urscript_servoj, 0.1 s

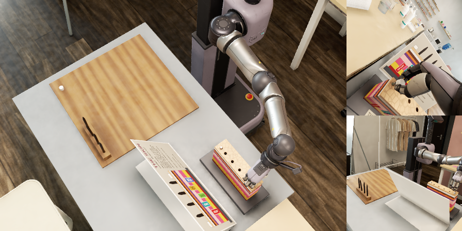R joints 88 0 -123 42 89 -85 48, 606 -427 202, 0 0 -100, 2 -100 0, 12, tips 13 26 104, 17 51 105, 3 51 105, -11 45 102. Torso joints 736. Base. Camera 801 -876 1576, -38 24 -90, 58 82 -2
servoj([1.5322, 0.0019, -2.1497, 0.7311, 1.5510, -1.4895, 0.8444])
rq_move(217)
set_thumb([0.013, 0.026, 0.104])
set_index([0.017, 0.051, 0.105])
set_middle([0.003, 0.051, 0.105])
set_ring([-0.011, 0.045, 0.102])
set_torso([0.736])
set_base([0.000, 0.000, 0.0000])

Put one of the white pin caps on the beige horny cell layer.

servoj([1.5302, 0.0049, -2.1482, 0.7256, 1.5517, -1.4861, 0.8490])
rq_move(255)
set_thumb([0.014, 0.036, 0.102])
set_index([0.018, 0.045, 0.104])
set_middle([0.003, 0.048, 0.104])
